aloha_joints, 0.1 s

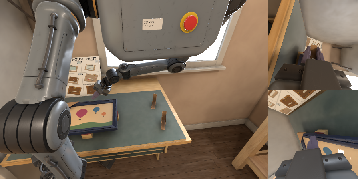R joints 29 -3 -84 78 -21 -38 122, 284 288 99, 16 66 -73, -8 -73 -68, 0. L joints -58 8 1 72 66 47 156, 4 497 97, 84 54 -5, 4 2 100, 21. Torso joints 705. Base. Camera -423 144 598, 82 -14 -55, -18 -98 -2
[-1.014, 0.142, 0.011, 1.265, 1.144, 0.815, 2.724, 0.22, 0.498, -0.054, -1.466, 1.363, -0.360, -0.662, 2.129, 0.00, 0.705, 0.000, 0.000, 0.000]

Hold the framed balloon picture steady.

[-0.951, 0.077, 0.037, 1.180, 1.120, 0.759, 2.717, 0.17, 0.497, -0.064, -1.497, 1.308, -0.319, -0.617, 2.114, 0.00, 0.706, 0.000, 0.000, 0.000]
